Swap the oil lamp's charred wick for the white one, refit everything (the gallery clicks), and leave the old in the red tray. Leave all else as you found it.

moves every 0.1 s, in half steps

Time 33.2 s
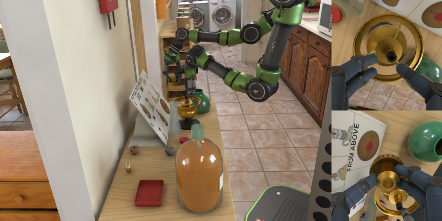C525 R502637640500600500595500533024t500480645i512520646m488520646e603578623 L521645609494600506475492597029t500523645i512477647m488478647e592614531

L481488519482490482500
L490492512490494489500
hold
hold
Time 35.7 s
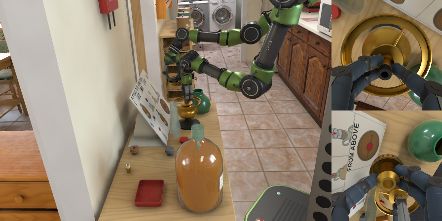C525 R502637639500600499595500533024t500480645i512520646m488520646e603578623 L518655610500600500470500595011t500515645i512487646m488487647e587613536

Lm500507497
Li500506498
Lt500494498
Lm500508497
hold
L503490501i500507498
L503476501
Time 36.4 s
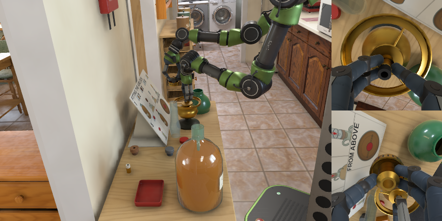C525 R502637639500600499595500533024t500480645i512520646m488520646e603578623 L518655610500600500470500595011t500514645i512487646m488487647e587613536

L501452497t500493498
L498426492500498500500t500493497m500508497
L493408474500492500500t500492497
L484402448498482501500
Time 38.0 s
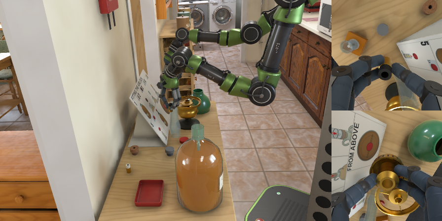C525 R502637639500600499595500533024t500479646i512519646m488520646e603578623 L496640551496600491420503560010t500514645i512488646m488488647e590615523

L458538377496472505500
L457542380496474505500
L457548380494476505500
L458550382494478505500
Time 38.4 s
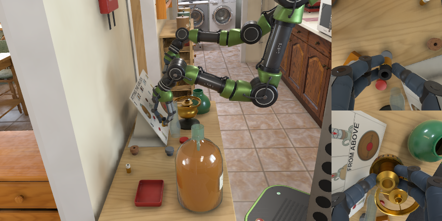C525 R502637639500600499595500533024t500479646i512519646m488520646e603578623 L489647530496599488412502547010t500514645i512488646m488488647e589615520

L461554383495480503500
L462556384495480503500
L462560384496482505500
L460560385496482505500
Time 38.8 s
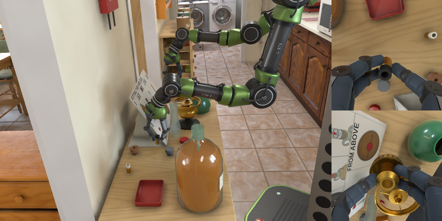C525 R502637639500600499595500533024t500479646i512519646m488520646e603578623 L481657511496599485407502536010t500514645i512488646m488488647e586614517

L460560385496482505500
L460560385496482505500
L463566391496484505500
L466576400496484505500
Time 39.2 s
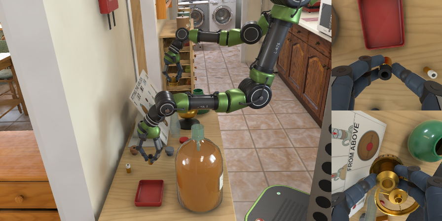C525 R502637639500600499595500533024t500479646i512519646m488520646e603578623 L474668491496598483404501526010t500514645i512488646m488488647e579612513

L474586425495488503500
L485588454496492502500
Rt500515495m500487496 L495576478
L501554493
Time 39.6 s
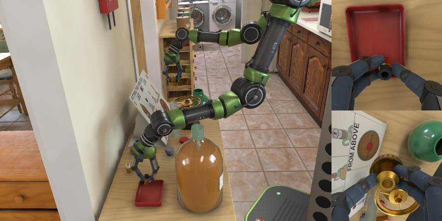C525 R502637639500600500595500533024t500479646i512519646m488520646e603578623 L470682481497598481402501521010t500514645i512488646m488488647e572609509

L504530498
L503512501
hold
hold
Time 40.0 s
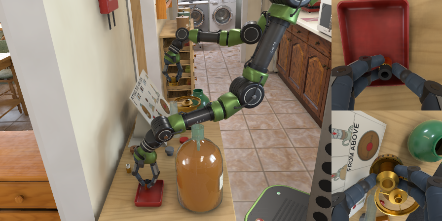C525 R502637639500600499595500533024t500479646i512519646m488520646e603578623 L471686481496598481402500521010t500514645i512488646m488488647e571609509

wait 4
L503496501
hold
hold
Lt500496498i500503499m500505498
Lt500499500i500501500m500501500
L503498501t500501500i500498500m500498500
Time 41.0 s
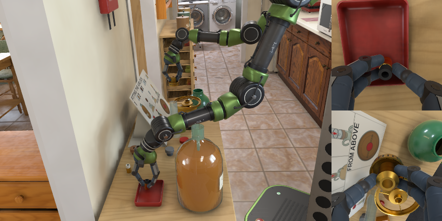C525 R502637639500600499595500533024t500479646i512519646m488520646e603578623 L471686481496598481402500521012t500516645i512487646m488487647e571609509

Lt500502500i500497500m500497500
Lt500504500i500496500m500496500
Lt500508500i500492500m500491500
Lt500506500
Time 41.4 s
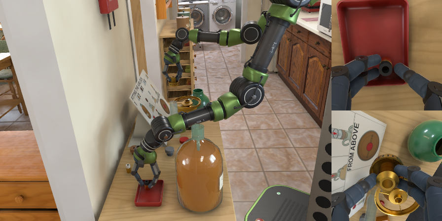C525 R502637639500600499595500533024t500479646i512519646m488520646e603578623 L471686481496598481402500521024t500521645i512481646m488481647e571609509

Lm500495500
hold
hold
L503484501i500499500
L503462501
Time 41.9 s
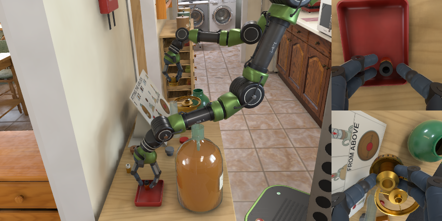C525 R502637639500600499595500533024t500479646i512519646m488520646e603578623 L471686481496598481402500521029t500523645i512478646m488478647e571609509

L501440506498502501500
L499424519498508501500
L490428546496516500500
L478442575494528501500
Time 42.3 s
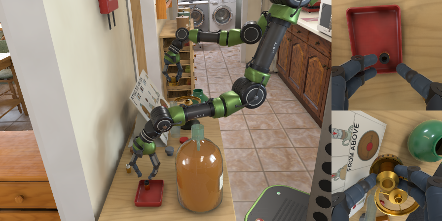C525 R502637639500600499595500533024t500479646i512519646m488520646e603578623 L470677483495598480403500523029t500523645i512478646m488478647e574610510

L463464598492540502500
L449484606494546501500
L434502602496548502500
L422518593499548503500
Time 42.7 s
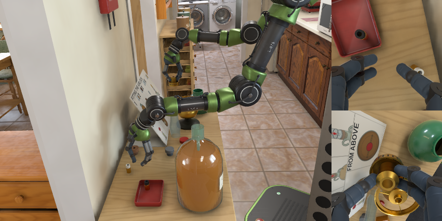C525 R502637640500600499595500533024t500479646i512519646m488520646e603578623 L462672500489597478412501547029t500523645i512478646m488478647e569608514

L425526576501544502500
L437524556501534502500
Rt500516494i500488496 L459518537503522501500
L479508520
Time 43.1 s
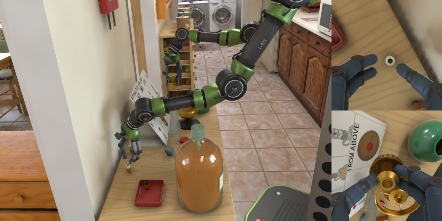C525 R502637639500600500595500533024t500479646i512519646m488520646e603578623 L451676510485597480423501564029t500523645i512478646m488478647e557602515

hold
L501496502501502502500
hold
hold
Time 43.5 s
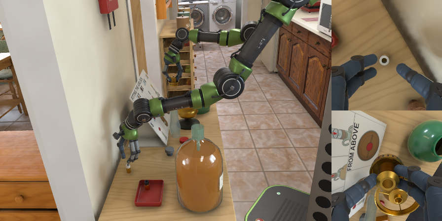C525 R502637639500600499595500533024t500479645i512520646m488520646e603578623 L449677512483597482425500566029t500523645i512478646m488478647e556601515

L502510495
L500522491
L500540491
L501550493
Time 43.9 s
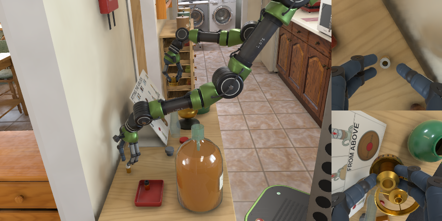C525 R502637639500600499595500533024t500479645i512520646m488520646e603578623 L449680511484597482425500566029t500523645i512478646m488478647e554600515

L500548496
L504538498
hold
L504508500
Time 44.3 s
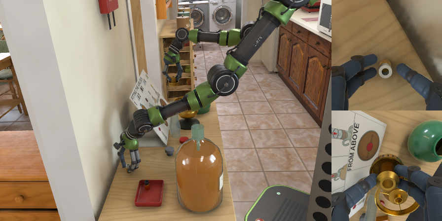C525 R502637639500600499595500533024t500479645i512520646m488520646e603578623 L448688511484597482425500566029t500523645i512478646m488478647e550597514

hold
Lt500497500i500504500m500505499
Lt500496500i500505500m500506499
hold
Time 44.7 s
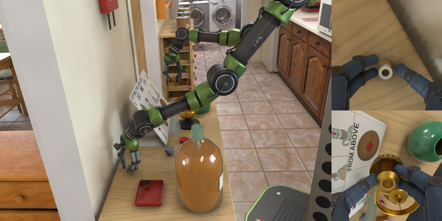C525 R502637639500600499595500533024t500479645i512520646m488520646e603578623 L448688511483597482425500566024t500521645i512480647m488481646e549597514

Lt500496500i500505500m500504500
Lt500496500i500505500m500504500
Lt500496500i500505500m500504500
Lt500496500i500505500m500504500
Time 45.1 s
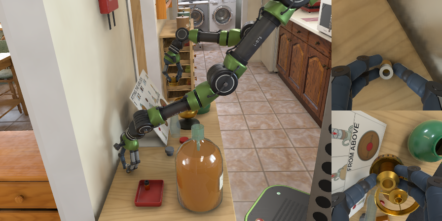C525 R502637639500600499595500533024t500479645i512520646m488520646e603578623 L448688511483597482425500566015t500517645i512486647m488485646e549597514

Lt500501500i500505500m500499500
Li500505500m500499500
Lt500499500i500501500m500501500
Lt500494499i500501499m500504499
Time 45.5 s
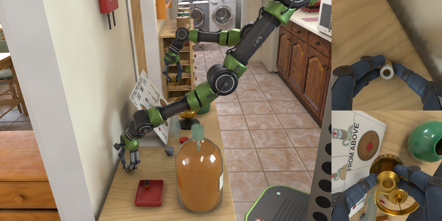C525 R502637639500600499595500533024t500479645i512520646m488520646e603578623 L448688511483597482425500566014t500518645i512490647m488485647e549597514

Lt500492497i500503498m500506498
Lt500494498m500505498
Li500504498m500506498
Lt500494498i500505498m500507498
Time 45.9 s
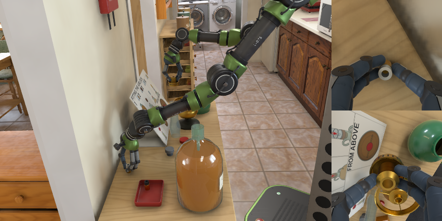C525 R502637639500600499595500533024t500479645i512520646m488520646e603578623 L448688511483597482425500566011t500515645i512490646m488485647e549597514

hold
hold
Lt500493498
L503492501m500507497
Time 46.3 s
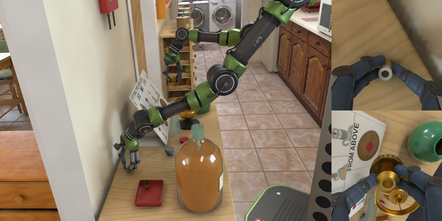C525 R502637639500600499595500533024t500479645i512520646m488520646e603578623 L448688511483597482425500566010t500515645i512490646m488486647e549597514

L503478501t500493497m500508497
L506460503i500505498
L518436518500504500500t500493497
L536418538500506500500
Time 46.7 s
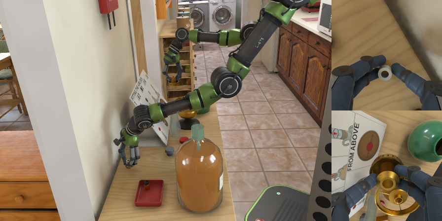C525 R502637639500600500595500533024t500479645i512520646m488520646e603578623 L449681512483597482426500567010t500515644i512490646m488486647e553600515

L554406560500510500500t500492497m500509497
L568404573498510501500t500491497i500506498
L575406583500512500500
L577406586500514500500m500510496
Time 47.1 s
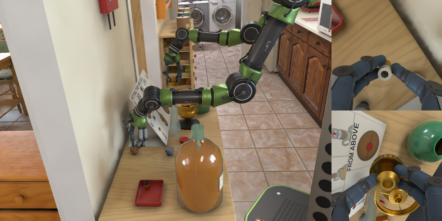C525 R502637640500600499595500533024t500479645i512520646m488520646e603578623 L460666524482597483430499571009t500514644i512491646m488486647e568608519

L576408589499514498500
L577410591499514498500
L578414592499514498500
L580418596500516500500
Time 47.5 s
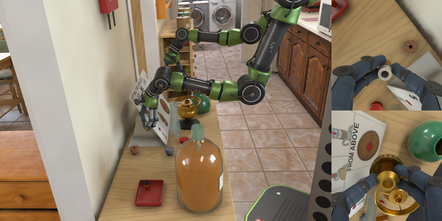C525 R502637639500600499595500533024t500479645i512520646m488520646e603578623 L472651539480597484436500577009t500514645i512491646m488486647e578612522

L580424600500516500500
L581432607502516499500
L580440609501516497500
L582450613501518497500
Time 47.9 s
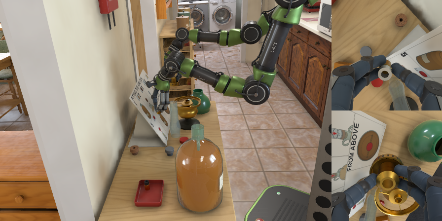C525 R502637639500600499595500533024t500479645i512520646m488520646e603578623 L484641554479597486443500582009t500514645i512491646m488486647e585614525

L581458616500518500500
L582468617500520500500
L583478619500520500500
L582486622502520499500
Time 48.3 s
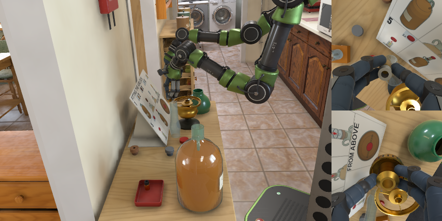C525 R502637639500600500595500533024t500479645i512520646m488520646e603578623 L498635576478597488453500588009t500514645i512491646m488486647e589614528

L580494623502520499500
L578502624502520499500
L575512626500520500500
L573522622500518500500
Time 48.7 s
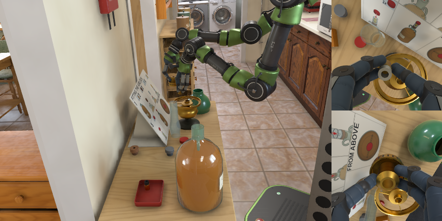C525 R502637639500600500595500533024t500479645i512520646m488520646e603578623 L510636594477597490462500593009t500514645i512491646m488486647e591614532

L562542605500516500500
L549562580502512499500
L530570550502508499500
L517564523
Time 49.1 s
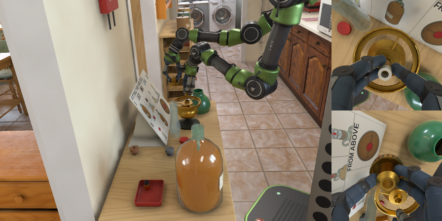C525 R502637640500600499595500533024t500479645i512520646m488520646e603578623 L518646610476597492470501595009t500514645i512491646m488486647e592614535

L507542505
L504520500
hold
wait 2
L502500499
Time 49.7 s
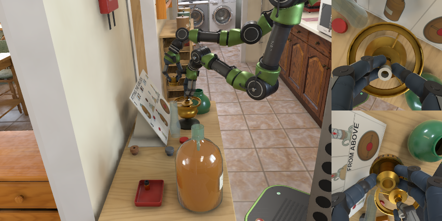C525 R502637639500600499595500533024t500479645i512520646m488520646e603578623 L519650611476597492470500595009t500514645i512491646m488486647e593614534

L499504498
L499508498
L501510497
L502510499
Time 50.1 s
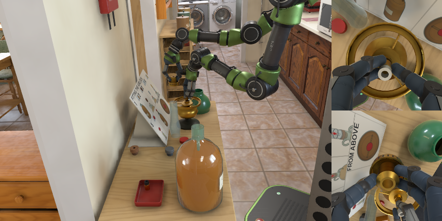C525 R502637639500600499595500533024t500479645i512520646m488520646e603578623 L518651611476597493470500595009t500514645i512491646m488486647e593614534

L502510499
L503510501
L503512501
L503512501
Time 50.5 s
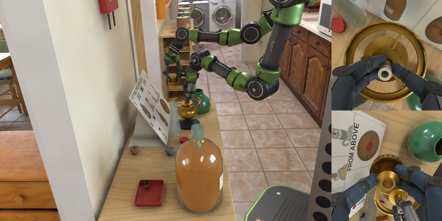C525 R502637639500600499595500533024t500479645i512520646m488520646e603578623 L519653611476597492470500595009t500514645i512491646m488486647e593614534

L502512499
L502510499
L502510499
L502512499
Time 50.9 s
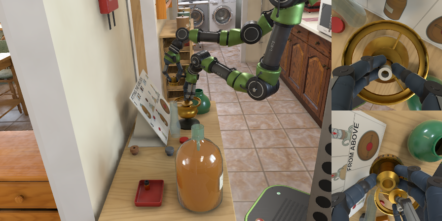C525 R503637639500600499595500533024t500479645i512520646m488520646e603578623 L519655611476597493470500595009t500514645i512491646m488486646e593614533

L502498499
hold
hold
hold
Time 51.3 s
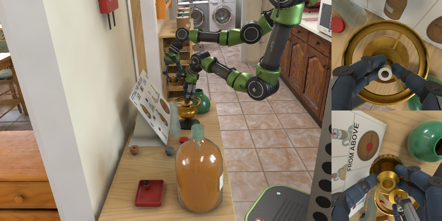C525 R502637640500600499595500533024t500479645i512520646m488520646e603578623 L519655611477597492470500595009t500514645i512491646m488486646e593614534

hold
hold
Lt500495498i500503499m500507497
Lt500499500i500501500m500502500
Lt500501500i500499500m500499500
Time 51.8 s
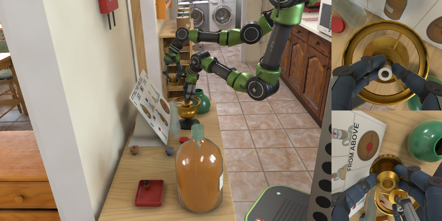C525 R502637639500600499595500533024t500479645i512520646m488520646e603578623 L518655610476597493470500595010t500515645i512491646m488485646e593614533

Lt500502500i500497500m500497500
Lt500503500i500496500m500496500
Lt500505500i500493500m500495500
Lt500507500i500490500m500494500
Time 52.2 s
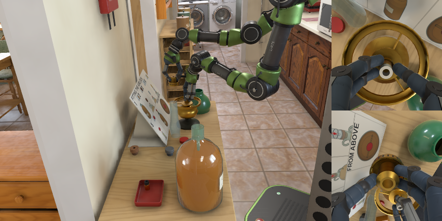C525 R502637639500600499595500533024t500479645i512520646m488520646e603578623 L518655610476597493470500595018t500518645i512486646m488481646e594614533

Lt500505500m500497500
Lm500498500
Li500497500
L503492501t500506500i500493500m500494500
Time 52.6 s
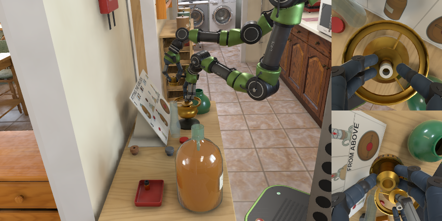C525 R502637639500600499595500533024t500479645i512520646m488520646e603578623 L518655610476597493470500595028t500523645i512479646m488478646e594614533

L503476501t500510500i500489500m500490500
L502456499m500491500
L498436492502500499500
R506498495 L489428479503496496500
